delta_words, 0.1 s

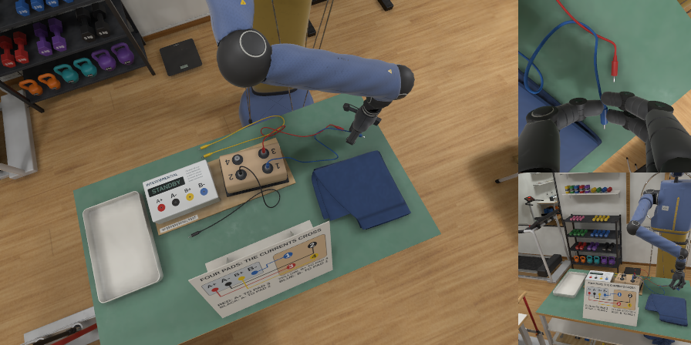R 345 995 472, 0 100 0, 52 0 85, 0, tips 0 -13 158, 15 4 159, -15 13 160. Base. Camera 1047, -3 95 30, 100 3 0

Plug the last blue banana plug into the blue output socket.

R left 11 up 47 near 8 tipnear 1 cw 3 tipright 2t500510495i500492496m500490495 B500500500
